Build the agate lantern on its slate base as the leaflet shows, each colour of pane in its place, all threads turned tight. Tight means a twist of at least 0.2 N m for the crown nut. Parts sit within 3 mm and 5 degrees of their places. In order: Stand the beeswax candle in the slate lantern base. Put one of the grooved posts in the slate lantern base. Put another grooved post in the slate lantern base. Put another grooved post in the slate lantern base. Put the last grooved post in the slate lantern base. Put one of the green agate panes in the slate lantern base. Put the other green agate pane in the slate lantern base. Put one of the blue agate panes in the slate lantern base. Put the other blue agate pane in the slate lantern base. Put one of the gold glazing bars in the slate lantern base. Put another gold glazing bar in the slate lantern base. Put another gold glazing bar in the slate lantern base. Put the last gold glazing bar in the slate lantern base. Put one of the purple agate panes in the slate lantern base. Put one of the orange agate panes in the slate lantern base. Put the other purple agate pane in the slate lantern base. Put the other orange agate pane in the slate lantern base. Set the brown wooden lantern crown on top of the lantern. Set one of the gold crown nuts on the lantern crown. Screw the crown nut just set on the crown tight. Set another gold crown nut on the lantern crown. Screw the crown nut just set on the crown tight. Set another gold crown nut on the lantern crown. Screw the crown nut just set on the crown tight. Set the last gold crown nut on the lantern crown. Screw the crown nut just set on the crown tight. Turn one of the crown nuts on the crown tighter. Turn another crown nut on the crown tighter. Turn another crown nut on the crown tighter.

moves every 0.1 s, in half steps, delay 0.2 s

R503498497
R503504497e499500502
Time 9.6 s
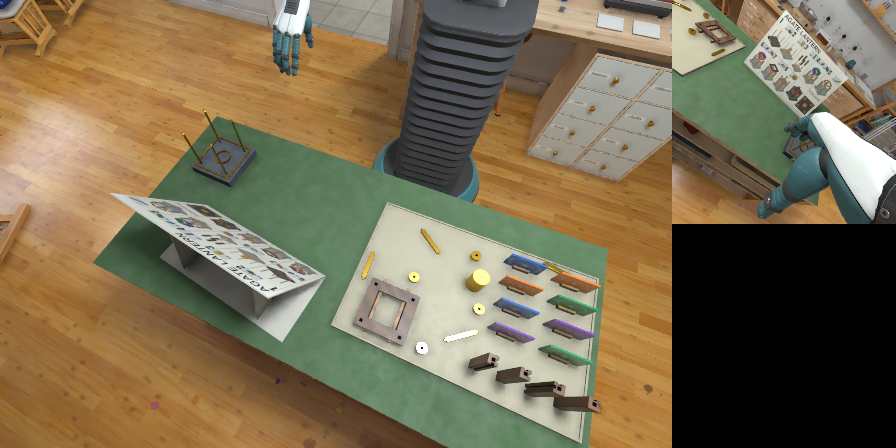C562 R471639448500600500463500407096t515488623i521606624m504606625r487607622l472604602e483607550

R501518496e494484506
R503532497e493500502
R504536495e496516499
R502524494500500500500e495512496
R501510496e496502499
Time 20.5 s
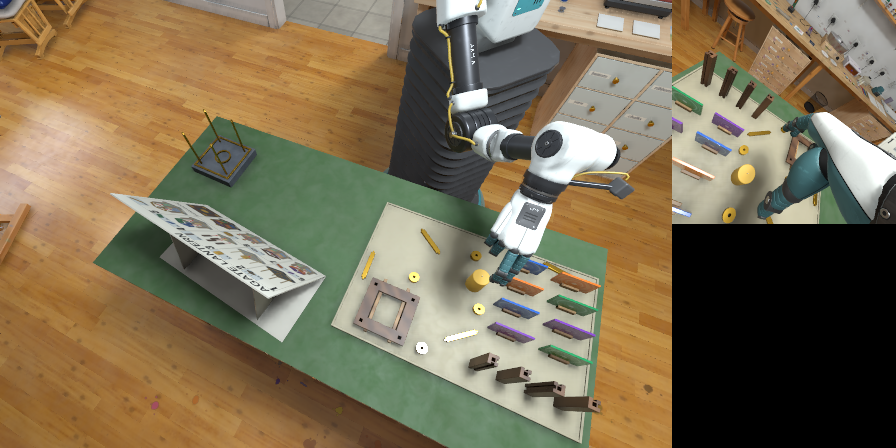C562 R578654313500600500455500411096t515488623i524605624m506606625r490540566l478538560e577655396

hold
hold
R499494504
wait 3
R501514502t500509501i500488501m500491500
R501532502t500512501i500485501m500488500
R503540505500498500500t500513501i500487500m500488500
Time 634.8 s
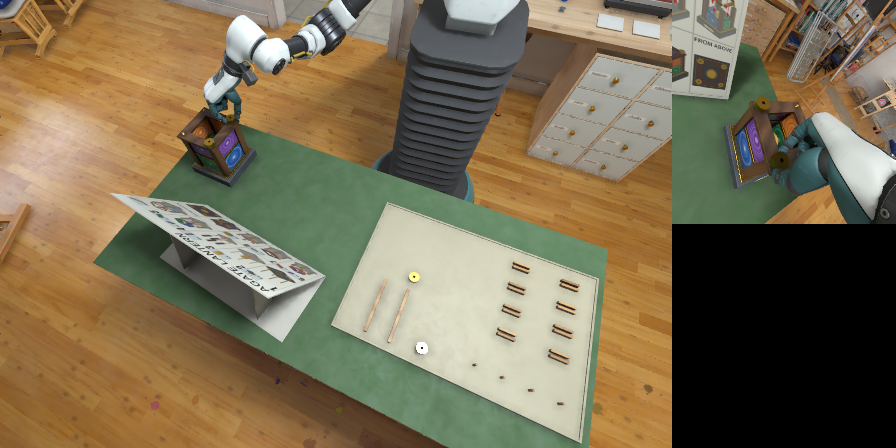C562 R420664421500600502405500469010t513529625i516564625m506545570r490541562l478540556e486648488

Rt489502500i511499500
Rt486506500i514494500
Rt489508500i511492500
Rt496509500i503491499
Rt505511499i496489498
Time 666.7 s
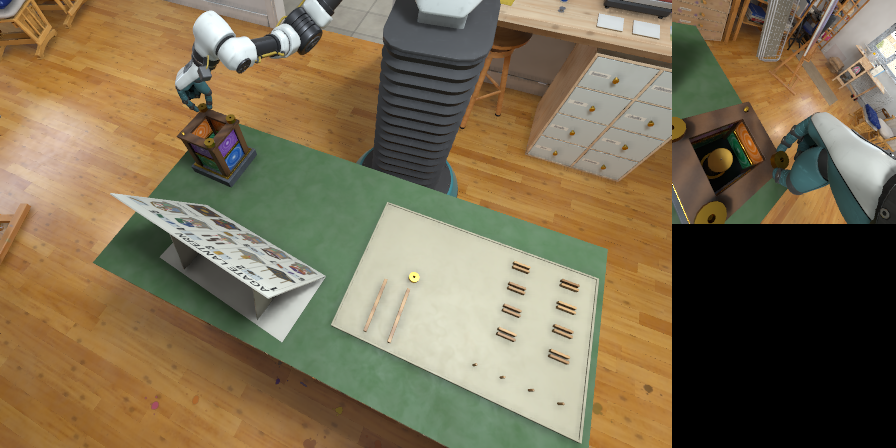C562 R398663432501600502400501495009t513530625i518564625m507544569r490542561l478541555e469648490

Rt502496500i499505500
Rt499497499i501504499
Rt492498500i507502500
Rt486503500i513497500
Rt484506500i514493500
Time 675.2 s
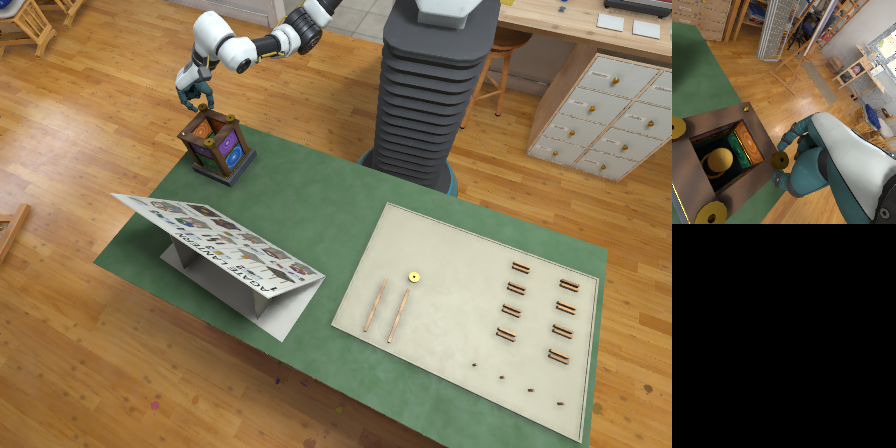C562 R398663432501600503400501495014t508527625i523568625m507544569r490542561l478541555e469648490

Rt509513499i494487497
Rt512509499i494490497
hold
Rt511508498i494491496
Rt511508497
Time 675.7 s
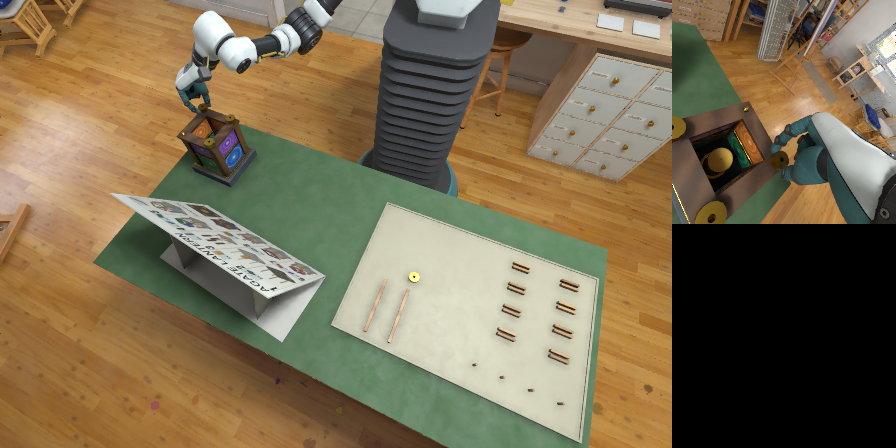C562 R398663432501600503400501495001t503536625i529559625m507544569r490542561l478541555e469648490

Rt512509497i493491496
Rt513510497i493491496
Rt513511496i493490496
R503496503t512513496i495489496
Ri497488496
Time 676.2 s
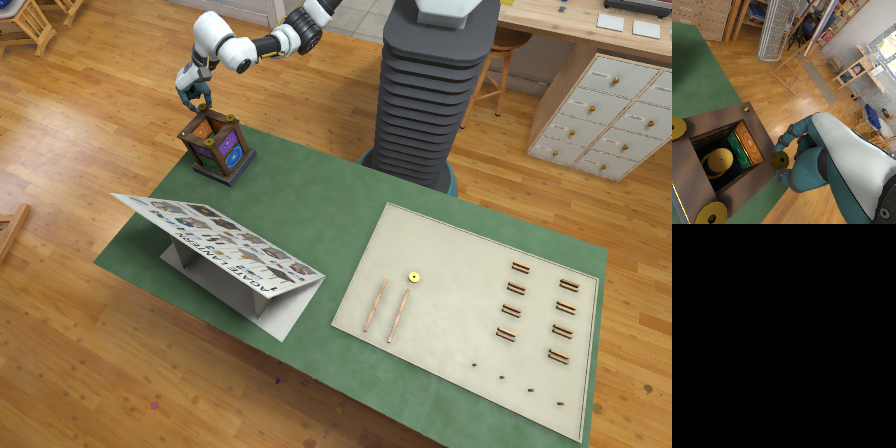C562 R398663431501600502400501495006t508532625i523562625m507544569r490542561l478541555e469648490

Rt504500500i496500500
Rt503498500i498503500
Rt502496500i498505500
Rt499497499i501504499
Rt492499500i506502500
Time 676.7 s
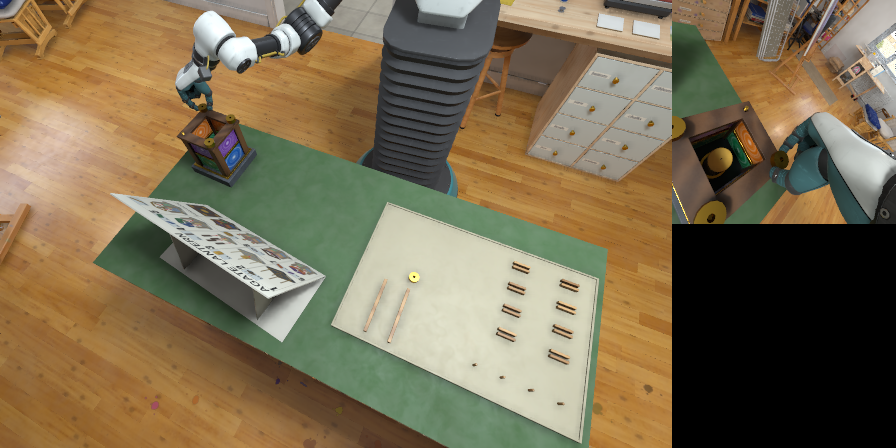C562 R398663432501600503400501495011t517529625i515566626m507544569r490542561l478541555e469648490

Rt486503500i513497500
Rt484506500i515493500
Rt490508500i510492500
Rt499510499i502491499
Rt507512499i495488498
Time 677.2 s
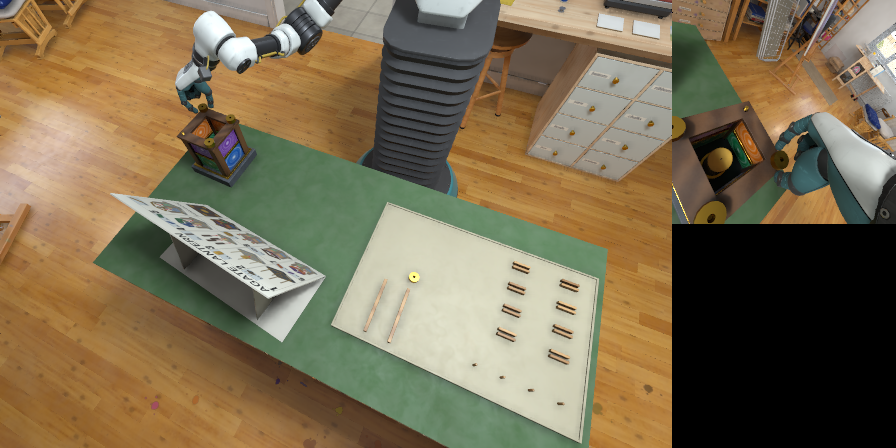C562 R398663432501600503400501495011t505529625i527566625m507544569r490542561l478541555e469648490

Rt510513498i493487496
Rt511508499i494491497
hold
Rt511508498i494491496
Rt512508497i494491496
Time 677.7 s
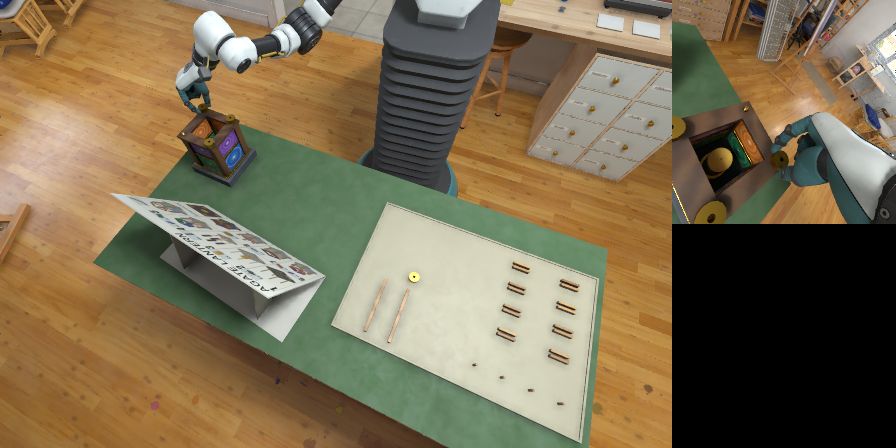C562 R398663432501600502400501495001t503536625i528559625m507544569r490542561l478541555e469648490

Rt513509497i493491496
Rt513510497i493490496
Rt512512496i494489496
Ri496488496
Rt508514495
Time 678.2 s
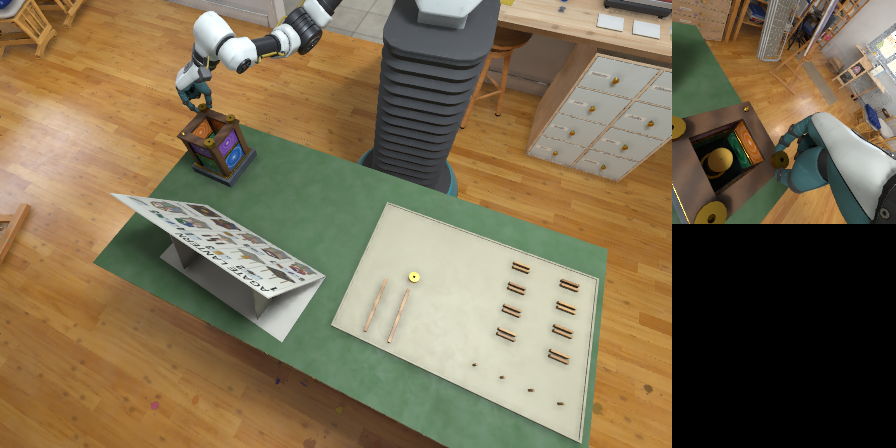C562 R398663432501600502400501495007t510531625i521563625m507544569r490542561l478541555e469648490

Rt504499500i498501500
Rt502496500i498504500
Ri499505500
Rt495497500i504503500
Rt488501500i510500500
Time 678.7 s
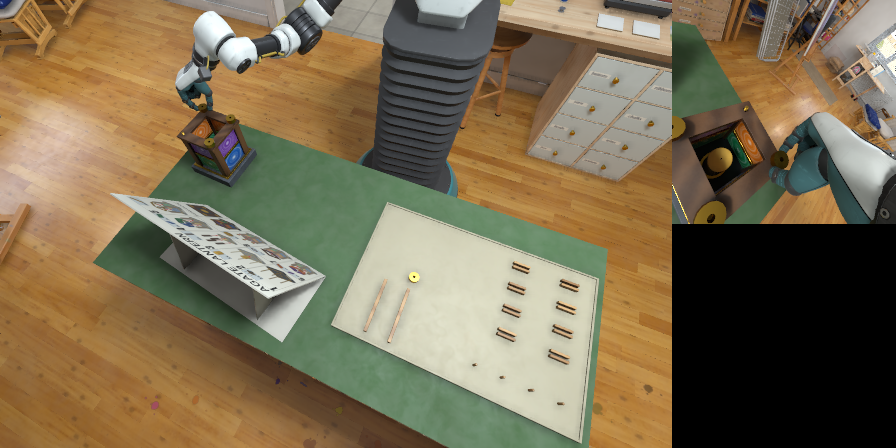C562 R398663432501600503400501495011t517528625i515566625m507544569r490542561l478541555e469648490

Rt484505500i515495500
Rt486507500i513493500
Rt495509499i505492499
Rt504512499i497489498
Rt510514498i493487496
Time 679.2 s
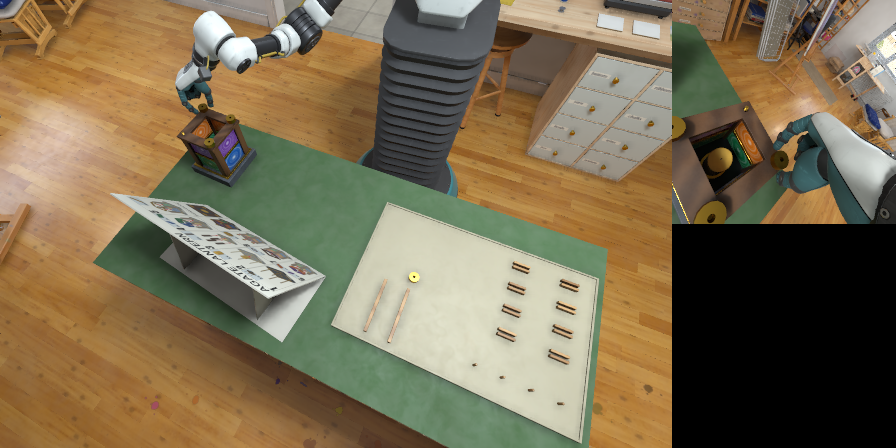C562 R398663432501600503400501495010t502530625i530565626m507544569r490542561l478541555e469648490

Rt511508499i494490497
Rt511508499i495491497
Ri495491497
Rt511508498i494491496
Rt512509497i493491496
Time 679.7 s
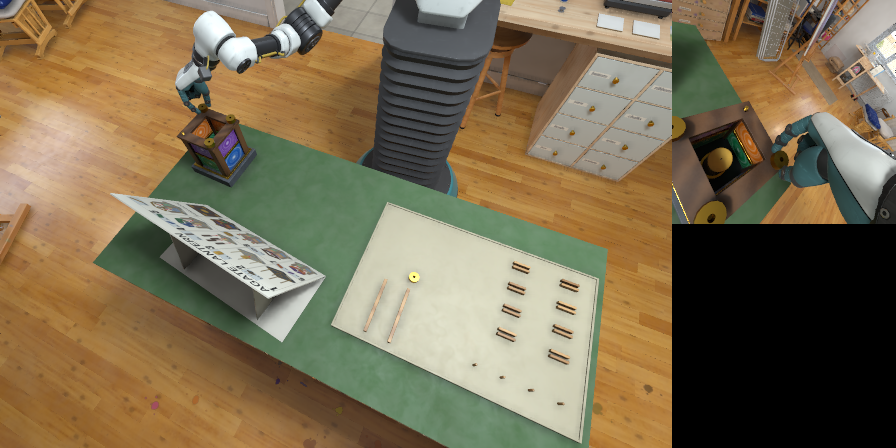C562 R398663432501600503400501495002t504535625i528560625m507544569r490542561l478541555e469648490

Rt513510496i493490496
Rt513511496i494489496
Rt512513496i495489496
R504496501i497488496
Rt504500500i497501500
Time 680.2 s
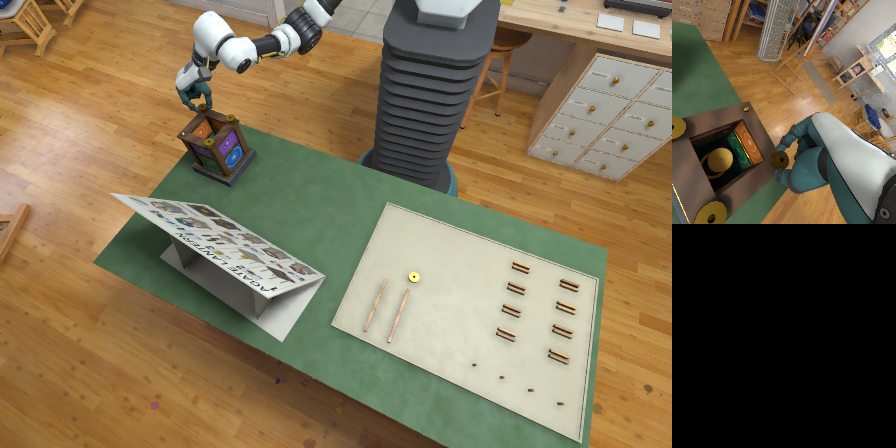C562 R398663432501600502400501495008t511531625i520564625m507544569r490542561l478541555e469648490

Rt502498499i498503500
Rt501496500i499505500
Rt498497500i502503500
Rt491499500i508501500
Rt486503500i514496500
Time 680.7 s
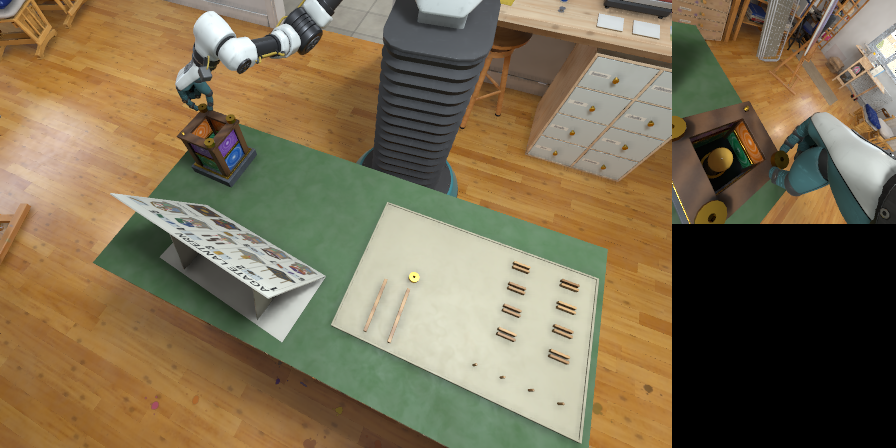C562 R399663432501600503400501495012t517528625i515567625m507544569r490542561l478541555e469648490

Rt485507500i515493500
Rt491508499i508492499
Rt500510499i500490498
Rt508512499i494488497
Rt510512499i493488497
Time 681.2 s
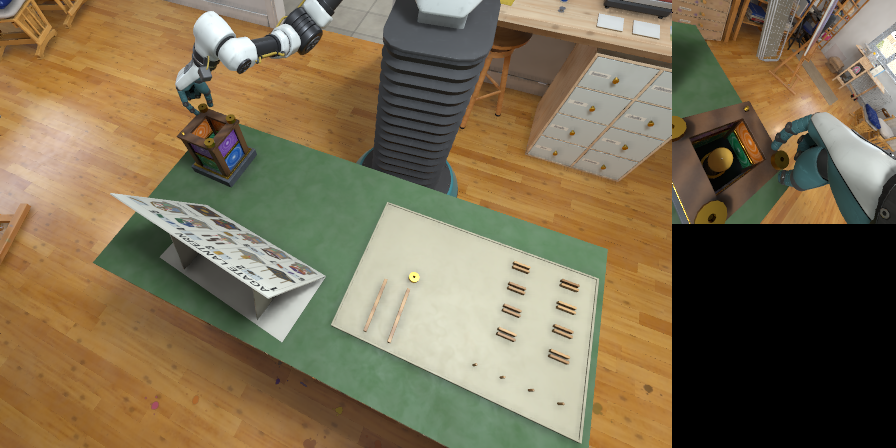C562 R399663432501600503400501495007t501532625i531563625m507544569r490542561l478541555e469648490

Rt511508499i494491497
hold
Rt511508498i494491496
Rt512509497i494491496
Rt513509497i493491496
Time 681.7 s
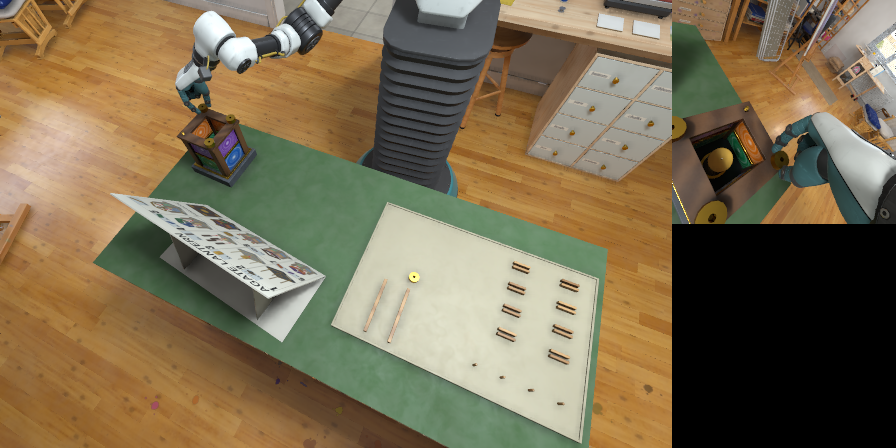C562 R399663432501600502400501495002t504535625i527560625m507544569r490542561l478541555e469648490

Rt513511496i494490496
Rt512512496i494489496
Rt510513496
Rt508514496
Rt503499500i498502500
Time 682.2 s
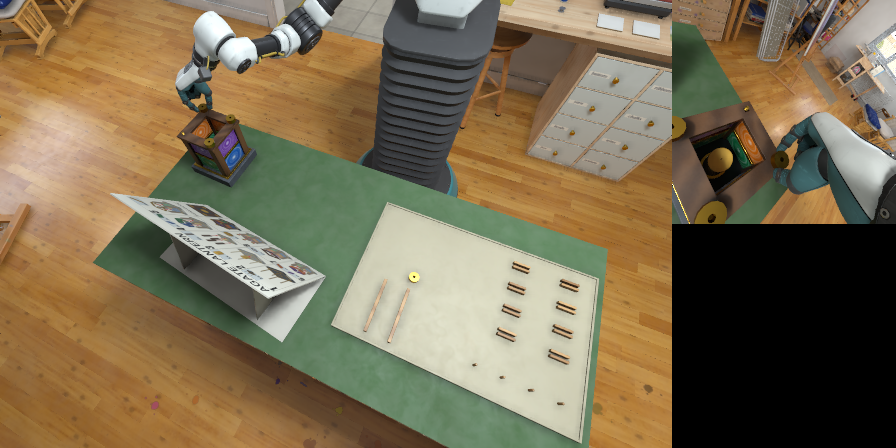C562 R398663432501600503400501495008t512531625i519564625m507544569r490542561l478541555e469648490

Rt502496500i499505500
Rt500496500
Rt494497500i505502500
Rt487501500i512498500
Rt484506500i515494500
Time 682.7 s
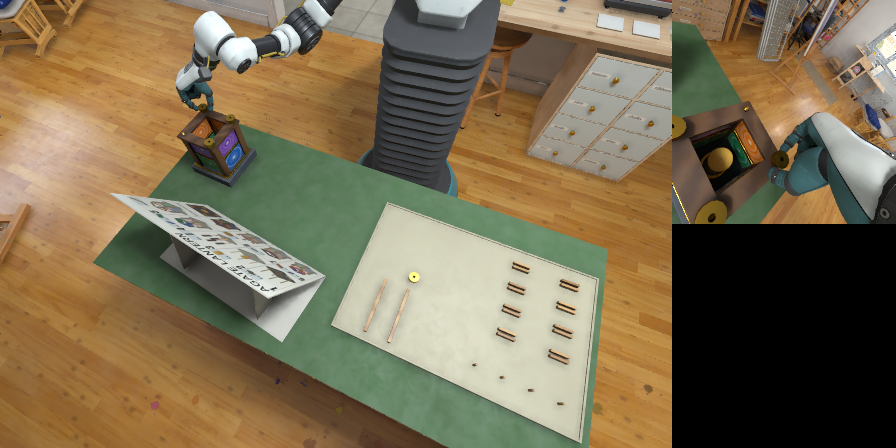C562 R399663432501600503400501495014t518527625i515568625m507544569r490542561l478541555e469648490

Rt488508499i511493499
Rt496510499i503491499
Rt505512499i496489498
Rt509513499i493487497
Rt511508499i494490497
